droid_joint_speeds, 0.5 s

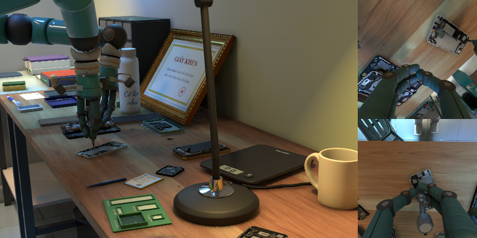R joints 131 53 -111 103 105 -61 -24, 497 -100 64, 1 0 -100, -7 100 0, 3, tips 0 -9 145, 12 9 146, -12 13 146. L joints 107 35 -74 60 -77 92 -91, 562 48 55, -29 -12 -95, -70 -65 29, 0, tips 0 6 145, 12 -4 146, -12 -3 146. Torso joints 382. Base. Camera 172 -1256 391, 43 87 -25, 90 -45 -2

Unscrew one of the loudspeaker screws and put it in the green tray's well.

[0.09, -0.03, -0.11, 0.01, 0.06, 0.08, 1.34, 1.00, 0.000, 0.000, 0.000, 0.000, 0.000, 0.000, 0.000, 0.000, 0.000, 0.01, 0.00, 0.00, 0.01, 0.00, 0.00, 0.01, 1.00, 0.000, 0.000, 0.000, 0.000, 0.000, 0.000, 0.000, 0.000, 0.000, -0.002, 0.000, 0.000, 0.000]
